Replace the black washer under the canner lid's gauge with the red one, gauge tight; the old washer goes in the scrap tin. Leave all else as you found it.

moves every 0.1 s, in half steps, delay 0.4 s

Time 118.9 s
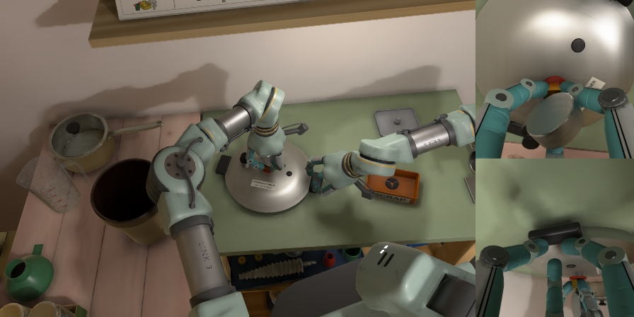C555 R531731395455583534415472456018t500483646i515509646m485508646e626669383 L501725404500600500563500423014t500515646i513492646m486492646e460650348

Rt500492502 Lt500480489i475515482m526515482
Lt500495498i493504497m507504497
Lt500501500i501500500m499499500
Lt500502500i502499500m498499500
Lt500503499i502499499m497498499
Lt500505500i504497500m496498500
Lt500505500i505497500m496498500
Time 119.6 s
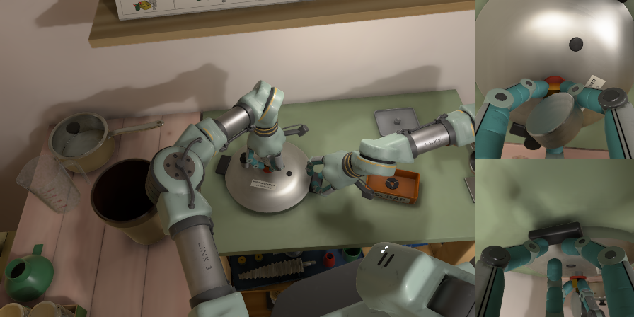C555 R531731395455583534415472456018t500483646i515509646m485508646e626669383 L501725404500600500561500421016t500516646i514492647m486491646e460650348

Li504498500
Lt500502500
hold
hold
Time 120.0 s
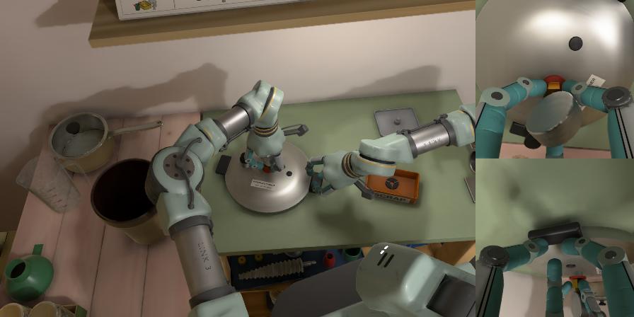C555 R531731395455583534415472456018t500483646i515509646m485508646e626669383 L501725404500600500561500421023t500519646i517490646m483490646e460650348

hold
L498498499499496502500
L499498497501482503500
L499498497502458504500
L501498498504420505500
L501498498506386509500e508508503
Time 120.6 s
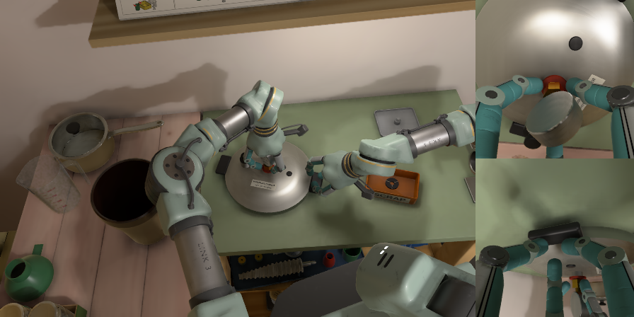C555 R531731395455583534415472456018t500483646i515509646m485508646e626669383 L501725404500600500561500421030t500523646i520488646m480488646e460650348

L501498498509360508500
L502498497511348509500
L502498497513342506500
L502498497514340504500
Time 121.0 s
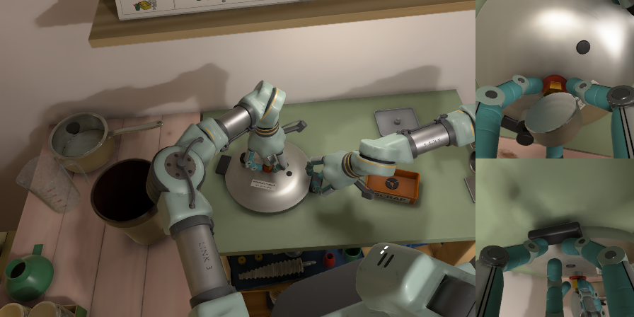C555 R531731395455583534415472456018t500483646i515509646m485508646e626669383 L500725404498600501578502438030t500523646i520488646m480488646e461650348

L499498497514338500500
L498498499515338498500
L498498499515338495500
Rt500493503 L498498499515338495500
